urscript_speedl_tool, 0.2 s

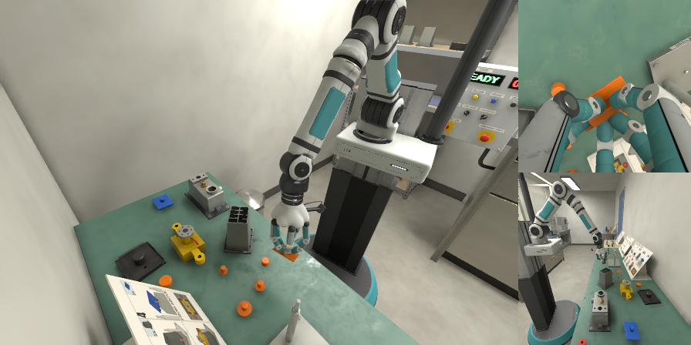R 103 569 445, -2 96 -28, -61 -24 -76, 7, tips 0 -12 146, 20 -6 145, 6 10 145, -6 9 145, -21 -7 145. Base. Camera 1559, 2 57 82, 100 -4 0

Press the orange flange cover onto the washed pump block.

speedl(in_tool([-0.165, -0.008, -0.167, -0.03, -0.06, 0.78]), a=5)
rq_move(232)
set_thumb([0.000, 0.000, 0.000])
set_index([0.000, 0.000, 0.000])
set_middle([0.000, 0.000, 0.000])
set_ring([0.000, 0.000, 0.000])
set_little([0.000, 0.000, 0.000])
set_base([0.000, 0.000, 0.00])
